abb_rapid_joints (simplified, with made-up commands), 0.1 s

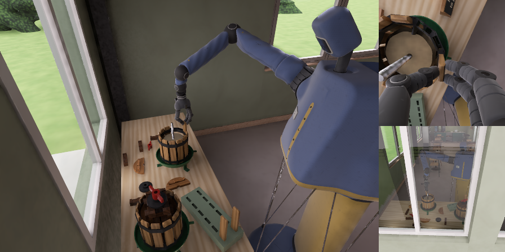R joints 118 43 -132 103 -67 15 -76, 756 -357 328, -4 -2 -100, -75 -66 5, 6, tips 0 -15 176, 15 14 178, -15 13 178. Torso joints 775. Base. Camera 471 882 1095, 17 -83 -54, -98 -18 -4
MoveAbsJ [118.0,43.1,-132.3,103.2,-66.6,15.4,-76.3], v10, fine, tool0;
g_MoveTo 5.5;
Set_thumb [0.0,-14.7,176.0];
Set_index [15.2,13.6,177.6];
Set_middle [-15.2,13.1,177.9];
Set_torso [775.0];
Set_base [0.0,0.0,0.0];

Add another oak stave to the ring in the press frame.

MoveAbsJ [113.8,44.0,-130.4,102.8,-65.9,12.0,-76.6], v300, fine, tool0;
g_MoveTo 0.0;
Set_thumb [0.0,11.4,163.0];
Set_index [15.2,-7.4,168.0];
Set_middle [-15.2,-8.3,168.4];
Set_torso [775.8];
Set_base [-0.1,0.1,0.0];
